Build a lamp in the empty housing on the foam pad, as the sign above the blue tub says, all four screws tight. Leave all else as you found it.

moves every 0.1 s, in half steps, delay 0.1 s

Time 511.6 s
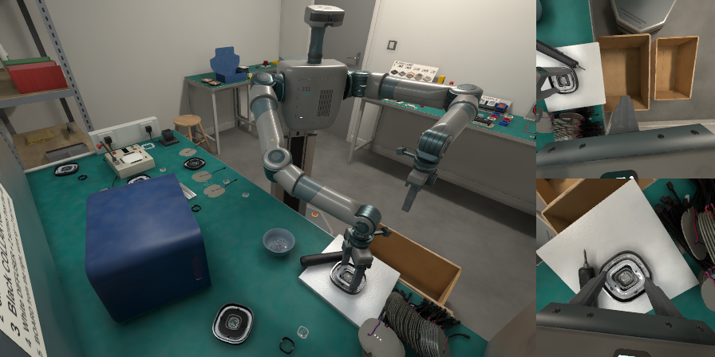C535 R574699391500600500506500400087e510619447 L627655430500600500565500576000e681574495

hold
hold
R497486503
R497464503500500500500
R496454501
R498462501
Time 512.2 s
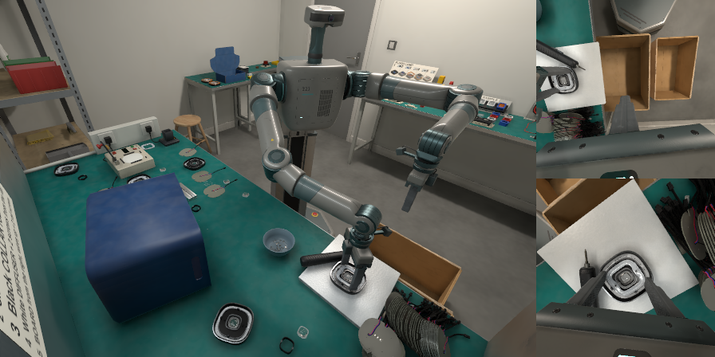C535 R574697391500600500506500400090e510618447 L627655430500600500565500576000e681574495

hold
R499492503
hold
hold
R499452503500500500460
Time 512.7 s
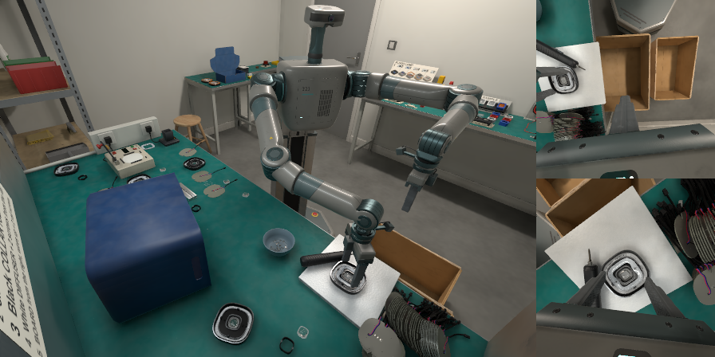C535 R574693391500600500506500400090e509616446 L627655430500600500565500576000e681573495

R499406503
R498366501
R497354503e494436481
R497352503
R499360503
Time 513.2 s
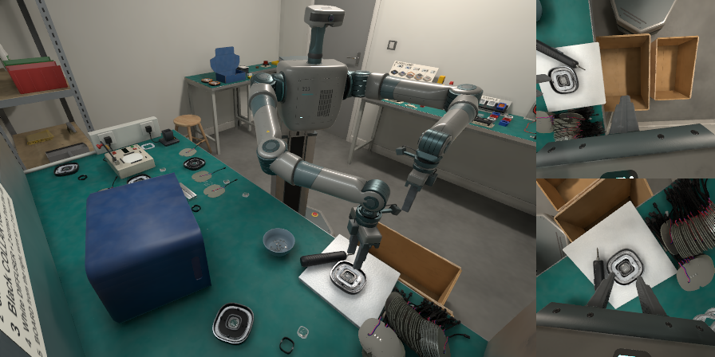C535 R574676391500600499506499400050e506608443 L627655430500600500565500576000e681574495

R498398501
R498442501
R497478503
hold
hold
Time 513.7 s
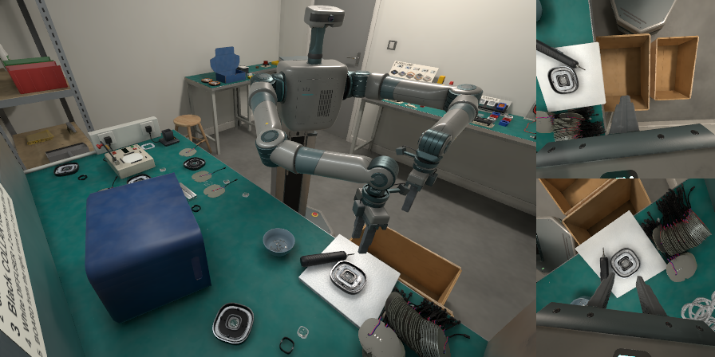C535 R574657391500600500506500400050e506599441 L627655430500600500565500576000e681574495

hold
B501499496
B503497486
B506495471
B509492456
B512489444
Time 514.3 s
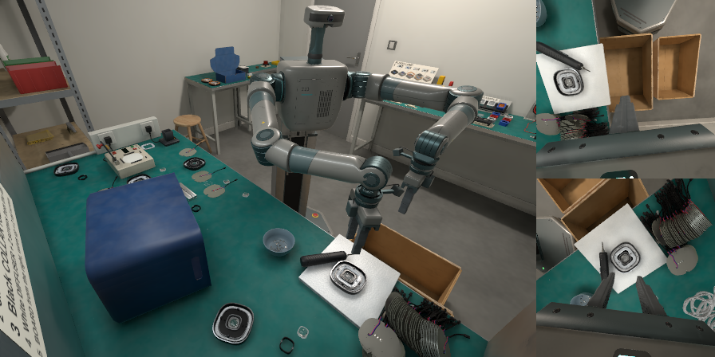C535 R566657389500600500501500400050e499599442 L621655425499600499568501573000e677574488

B513487435
B514486430
B514486428
B514487430
B513488436
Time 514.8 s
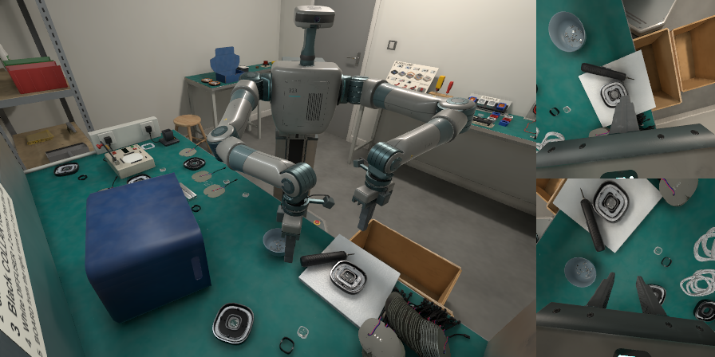C535 R514657381500600500477500403050e462599449 L576655404500600500584500554000e646574451

B511490445
B509492456
B506495470
B503497486
hold
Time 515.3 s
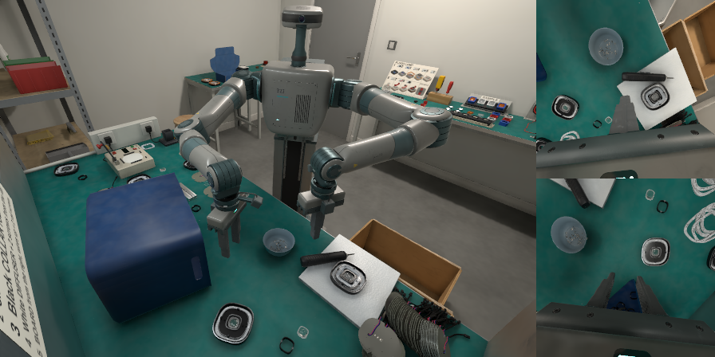C535 R474657385501600500460500409050e436599461 L538655396500600500593500538000e617573429

hold
hold
hold
hold
hold
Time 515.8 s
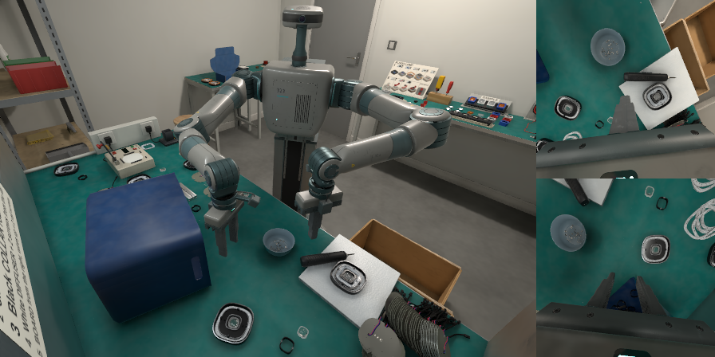C535 R473657385500600500459500409050e435599461 L538655396499600500593501537000e616574428

hold
hold
R521506509500496494500 L512508497496524506540
R545516516499492486500 L525518492492546512540
R583530525496484474500 L536528488488566518540
